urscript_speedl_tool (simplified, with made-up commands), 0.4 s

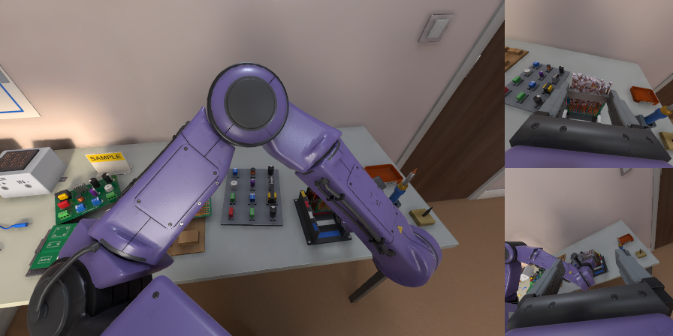R 360 164 75, -18 35 92, 95 30 7, 94. L 217 428 336, -12 39 91, 99 0 13, 71. Base. Head 35 46. Camera 610, 0 72 70, 100 0 0

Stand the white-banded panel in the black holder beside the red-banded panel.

right: speedl(in_tool([0.000, 0.000, 0.000, 0.00, 0.00, 0.00]), a=5)
right: rq_move(0)
left: speedl(in_tool([-0.055, 0.001, 0.023, 0.00, 0.00, 0.00]), a=5)
left: rq_move(78)
set_base([0.000, 0.000, 0.000])
set_head([0.00, 0.00])
